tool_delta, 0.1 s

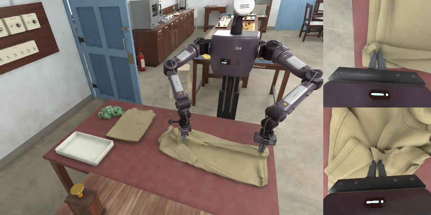R 90 891 954, 0 100 0, 5 0 100, 6. L 539 893 823, 0 100 0, -95 0 32, 4. Base. Camera 932, -4 55 83, 100 7 0

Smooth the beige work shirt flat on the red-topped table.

R499507492500500500501 L493499494500500500496 B500500500
